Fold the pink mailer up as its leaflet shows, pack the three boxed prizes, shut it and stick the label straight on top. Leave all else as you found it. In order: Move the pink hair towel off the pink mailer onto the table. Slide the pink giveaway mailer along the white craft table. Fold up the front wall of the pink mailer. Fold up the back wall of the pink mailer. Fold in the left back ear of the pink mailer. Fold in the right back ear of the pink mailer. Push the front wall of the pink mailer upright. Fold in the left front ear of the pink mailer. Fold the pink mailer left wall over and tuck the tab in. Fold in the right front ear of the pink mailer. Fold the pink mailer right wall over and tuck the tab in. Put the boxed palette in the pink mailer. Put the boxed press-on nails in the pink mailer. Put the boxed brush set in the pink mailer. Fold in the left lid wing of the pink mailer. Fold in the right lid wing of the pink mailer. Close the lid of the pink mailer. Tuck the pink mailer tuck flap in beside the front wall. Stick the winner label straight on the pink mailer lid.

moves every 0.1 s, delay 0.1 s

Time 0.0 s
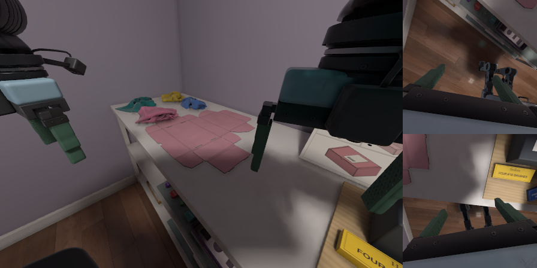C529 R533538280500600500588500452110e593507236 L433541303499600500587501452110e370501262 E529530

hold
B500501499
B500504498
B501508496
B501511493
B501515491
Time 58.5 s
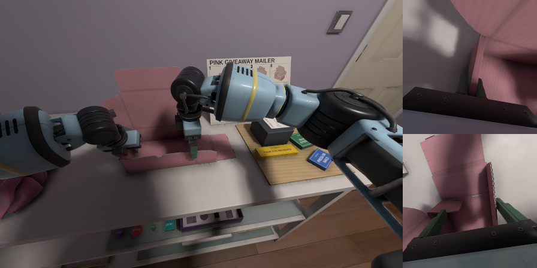C540 R491586337497599515517515403110e566540307 L435597340491588546598501517010e383545263 E491540

L500528502503500500508
hold
hold
hold
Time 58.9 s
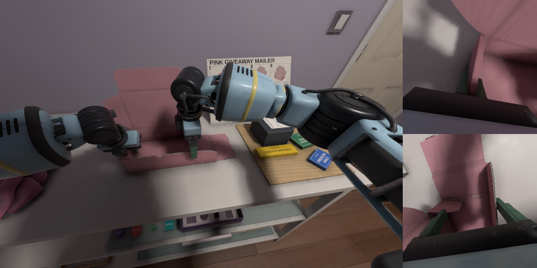C540 R491586336497599515517515403110e566539307 L435598340492589545598501517010e383545263 E491540

hold
hold
hold
hold
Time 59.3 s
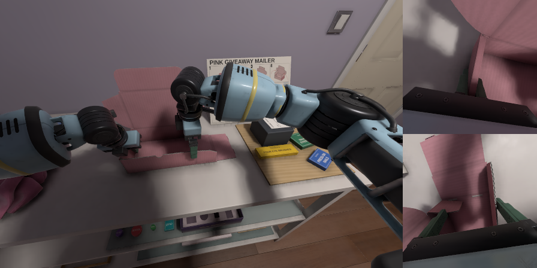C540 R491586336497599515517515403110e566539307 L435598340491589545598501517010e383545263 E491540

R499491499 L499525502e498508498
R499480497 L500521502
R501479496 L500518502
R504487495499497500497 L500515502
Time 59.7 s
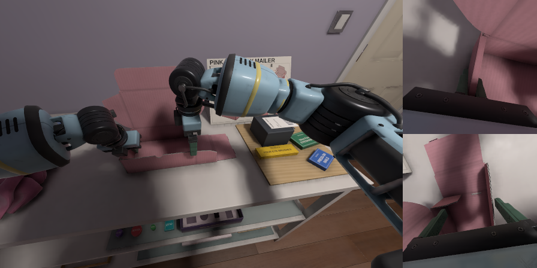C540 R491580335497599514517514403110e566537306 L435598339491589545598501517010e383544263 E491540

R508488492500484499500 L500514502
R511487487501469498497
R515492483501461498500
R518498481501459498497
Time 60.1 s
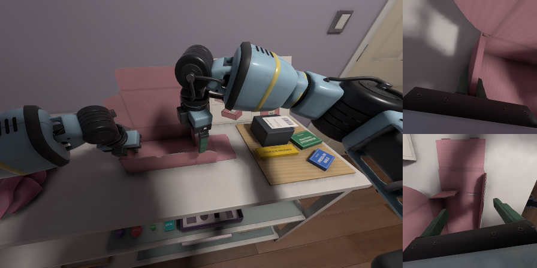C540 R495574330495599514548515413104e571534305 L435597339492589545599501517010e383544263 E491540

R520502481502459498500
R520504481503459498497e529504495
R518507482503460498500e528503494
R516512484503460498497
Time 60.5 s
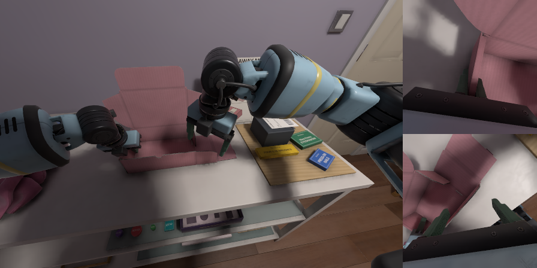C540 R504575321489598513590516459098e584536304 L435597339492589545599501517010e383543262 E491540

R512520489504460498500
R506526495504464498497
R502529499502478498500
R500530503501493499497
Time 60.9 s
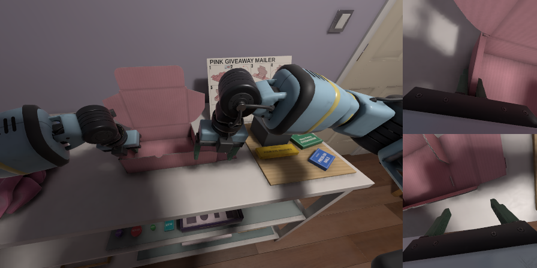C540 R509583316484598512598514513092e593541302 L435597339492589545599501517010e383543262 E491540

R498532513
R496530523500500500497
R496519529
R497507532499500500497
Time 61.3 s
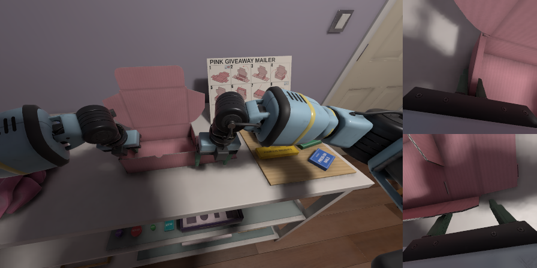C540 R508596322485598512598513516086e593548302 L435597339492589545599501517010e383543262 E491540

R491502534498501500500
R483502533497501500497 L503514503505503500508
R471501526497501500500 L504514502505505499508
R461502518496501501497 L508514502506507498508
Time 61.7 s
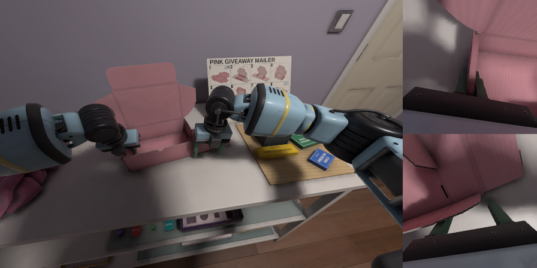C540 R504597335487599507598512516077e585549304 L432597339486590542597504524015e384543264 E491540

R453503506496500502497 L512514503506509496508
R449503495496498503497 L517514504507510495508
R461505490496500501497e469499501 L511515504508507498497
R474503486497501501497
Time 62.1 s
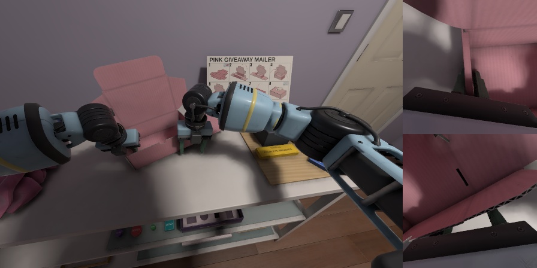C540 R489598336487599500598513517065e570549306 L433597339489590543598502522018e384543263 E491540

R480502484498501501497
R486501486499501500500
R493501489500501500497 L503515501504504500508
R498501495500500500497
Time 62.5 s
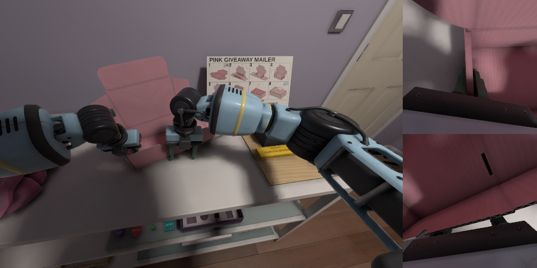C540 R482599329486599498598514516065e564549306 L435597340491589545598500519016e383544263 E491540

R508501512499500500497
R518500527
R530501529500501500497
R539500525
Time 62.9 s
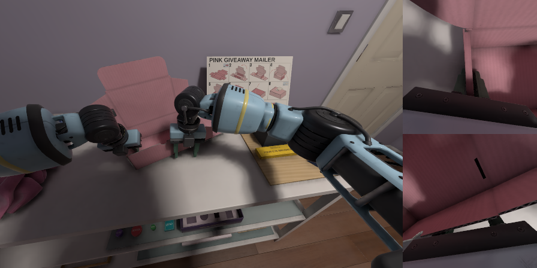C540 R487598334486599497597514518055e565549306 L434597340489589544598502521017e384544264 E491540

R547494523500501498497 L502515500504504499508
R552488523500499496500
R554488526501498495497
R554493527501497495500
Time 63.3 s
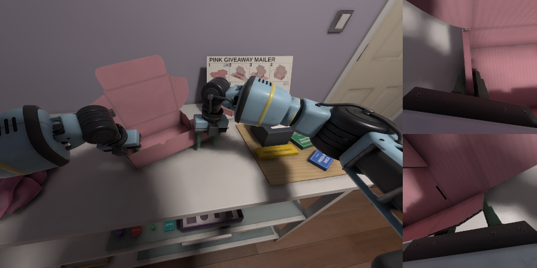C540 R507595343490600499598510519049e578547305 L435597340492589545598499518018e383544262 E491540

R554496529500497495497
R550498529500498495500
R539511524501498495497
R525524517501498496500
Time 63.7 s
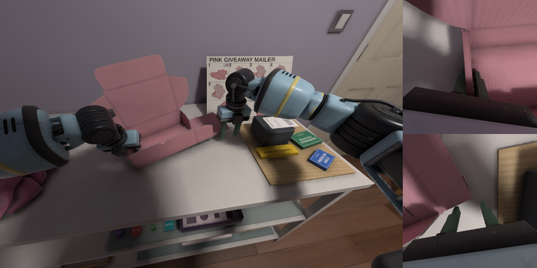C540 R530594356497600500597503522043e587545303 L435597340492589546598499518018e383544262 E491540

R512523510500499498497
R503513504
R499506501500500500497
hold
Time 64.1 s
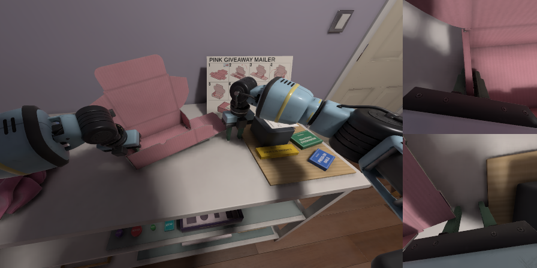C540 R535601359500600500597500524038e588548303 L435597340493589546598499518018e383544262 E491540

R499503500500500500497
hold
R500503501500500500497
hold
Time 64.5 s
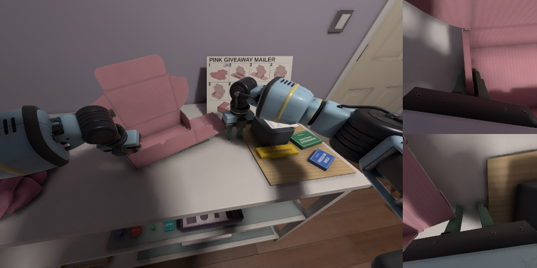C540 R534601359500600500597500524032e588548303 L435597340493589546598499518018e383544262 E491540

R500503501500500500497
hold
R500503501500500500497
hold
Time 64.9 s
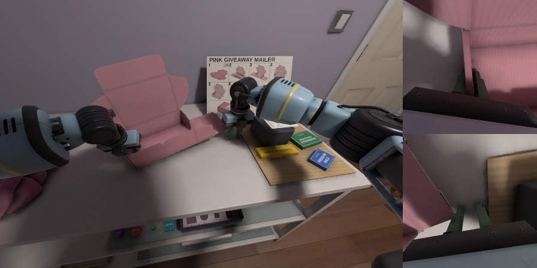C540 R535601359500600501597500524029e589548303 L435597340493589546598499518018e383544262 E491540

R499503501500500500497
hold
R499503501499500500497
hold
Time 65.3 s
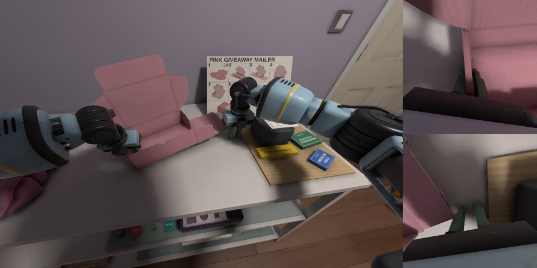C540 R535601359500600501597500524021e589548303 L435597340493589546598499518018e383544262 E491540

R499503500500500500497
hold
R500503500500500500497
hold
